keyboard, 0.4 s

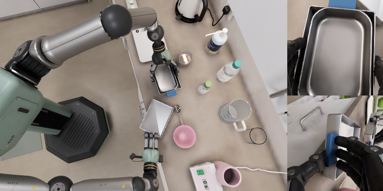R 44 1002 38, 5 47 88, 3 -88 47, 6, tips 0 -16 143, 23 8 146, 0 8 146, -23 7 146. L 120 969 353, 26 79 -56, -94 6 -35, 115, tips 0 68 145, 23 -55 148, 0 -64 147, -23 -66 146. Camera 1033, 1 97 24, 100 -1 0

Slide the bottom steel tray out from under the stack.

R> f3 x6 thumb 0 -6 6 index 0 4 3 middle 0 3 3 ring 0 3 2 L> a1 f9 x15
